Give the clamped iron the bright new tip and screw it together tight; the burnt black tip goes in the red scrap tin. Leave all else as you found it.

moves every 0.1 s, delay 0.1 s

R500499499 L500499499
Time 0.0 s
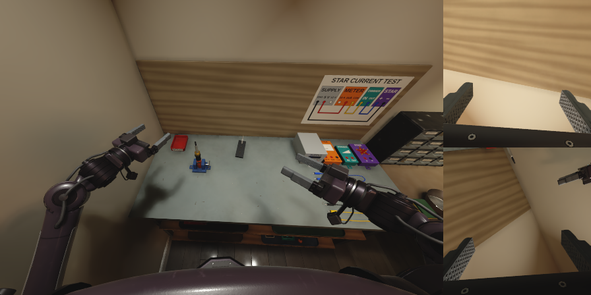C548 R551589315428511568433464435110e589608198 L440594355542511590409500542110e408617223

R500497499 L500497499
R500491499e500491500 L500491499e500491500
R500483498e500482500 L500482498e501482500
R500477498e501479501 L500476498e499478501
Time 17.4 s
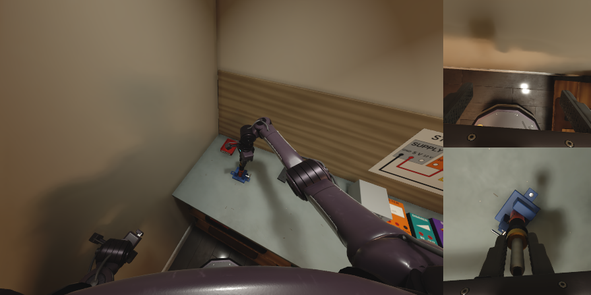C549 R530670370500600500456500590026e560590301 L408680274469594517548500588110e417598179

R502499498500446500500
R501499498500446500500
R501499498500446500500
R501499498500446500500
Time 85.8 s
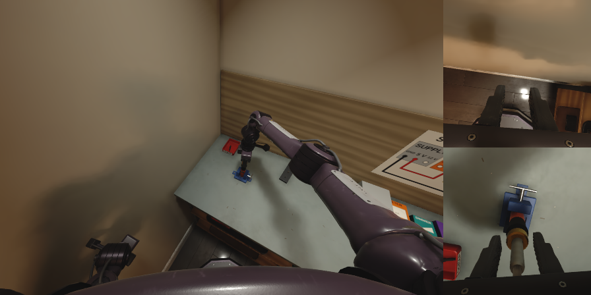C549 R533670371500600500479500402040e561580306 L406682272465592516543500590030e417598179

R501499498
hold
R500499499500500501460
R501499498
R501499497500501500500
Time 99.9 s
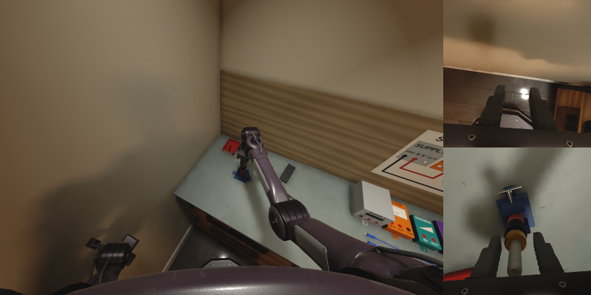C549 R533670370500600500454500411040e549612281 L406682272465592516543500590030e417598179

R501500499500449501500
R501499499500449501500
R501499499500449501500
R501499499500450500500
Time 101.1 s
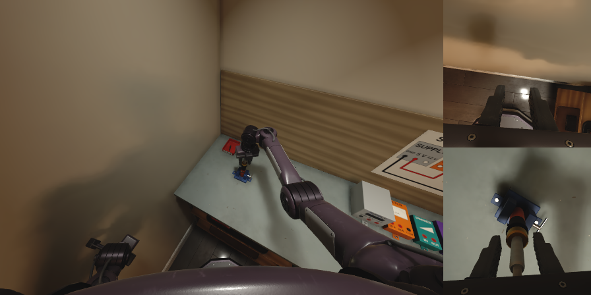C549 R533670370500600500595500531040e557601293 L406682272465592516543500590030e417598179

R501499499500450500500
R501499499500449500500
R501499498500449500500
R500499498499449500500
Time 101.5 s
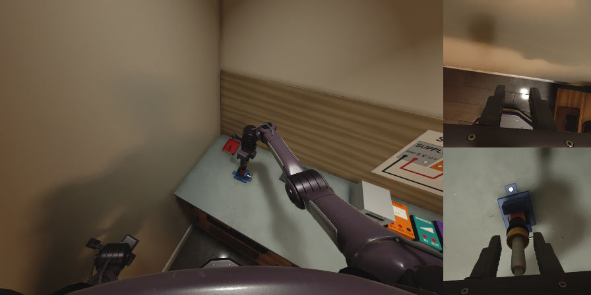C549 R533670370500600500546500589040e560596297 L406682272465592516543500590030e417598179

R500499499500449500500
R501498499500449501500
R501499498500449501500
R501499499500449500500
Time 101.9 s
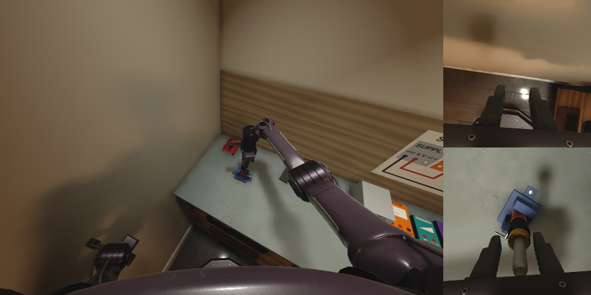C549 R533670370500600500469500595040e561591300 L406682272465592516543500590030e417598179

R501499499500450500500
R500498499500449501500
R500499498501449500500
R501499498501449500500
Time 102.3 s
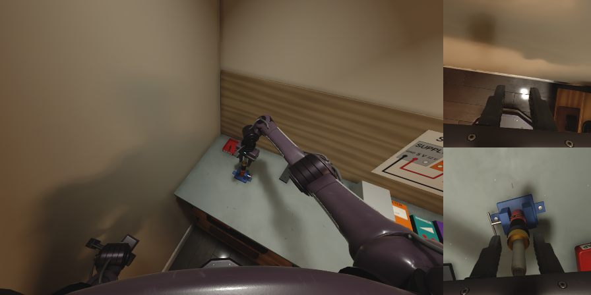C549 R533670370500600500411500546040e562587302 L406682272465592516543500590030e417598179

R501499499500449500500
R501499499500449500500
R500499498500449501500
R500498498500449501500
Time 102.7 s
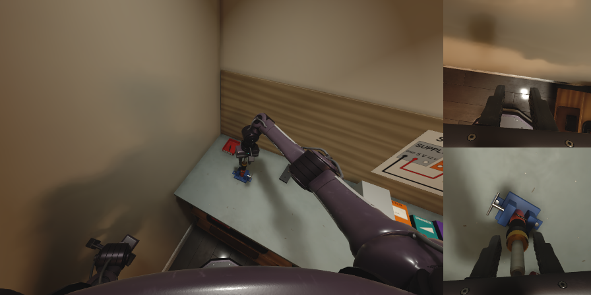C549 R533670370500600500405500469040e562584304 L406682272465592516543500590030e417598179

R501499498500449500500
R501499499500449500500
R500499499500448500500
R500499498500452500500
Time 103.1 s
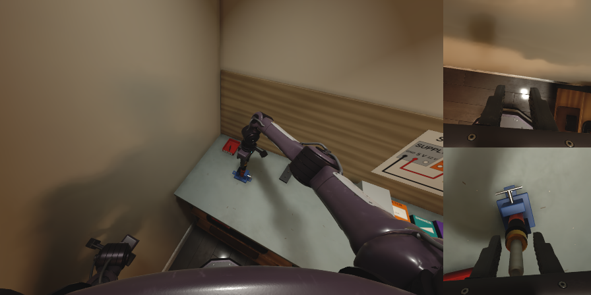C549 R533670371500600500455500411040e561581305 L406681272465592516543500590030e417598179

R501499498500471501500
R502499498500490501500
hold
hold
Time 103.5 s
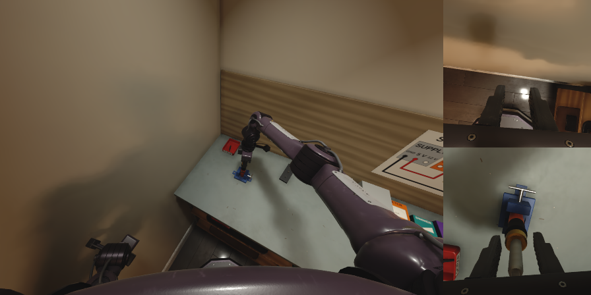C549 R533670370500600500480499402040e561581305 L406681272465592516543500590030e417598179

R500498498500501500460
R499497498500502500500
R500497498501505500500
R501499498501511500500
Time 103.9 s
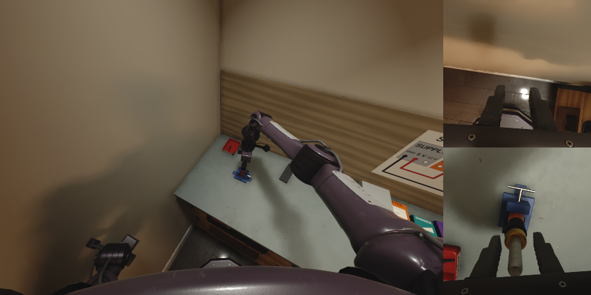C549 R533669371500600500476500403030e562581305 L406682272465592516543500590030e417598179

R501500497499528500500
R501500496499544500500
R501500496499550500500
R501500496499552500500
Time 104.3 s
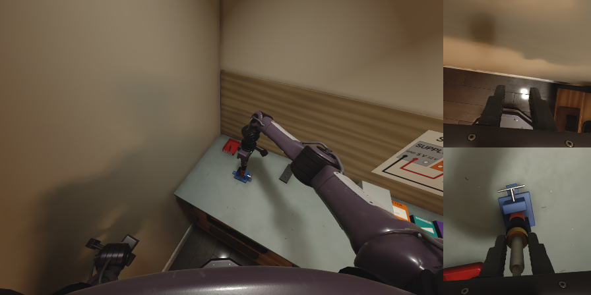C549 R533669371500600500427500431026e562582305 L406682271465592516543500590030e417598179

R501500496500552500500
R501500496500552500500e498509496
R500500496499552500500
R500500496499552500500
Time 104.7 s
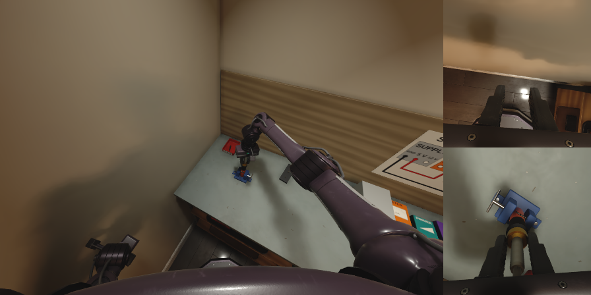C549 R533669371500600500400500504026e561586303 L405681271465592516543500590030e417598178

R500500496500552500500
R500500496500552500500
R500500496499552501500
R500500496499552501500
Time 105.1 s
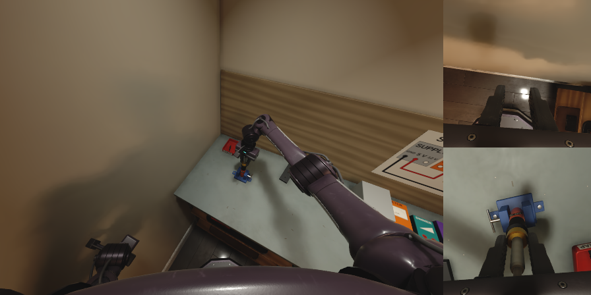C549 R533670371500600500433500574026e561588301 L406682271465592516543500590030e417598178

R500500496500552500500
R500500496500551500500
R500500496500551500500
R500500496500552500500
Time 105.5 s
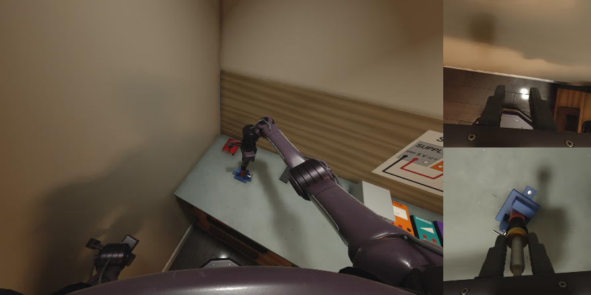C549 R533670371500600500504500600026e561592299 L406682271465592516543500590030e417598178

R500500496500552501500
R500500496500552501500e495512492
R500500496499552500500e493512491
R500500497499552500500
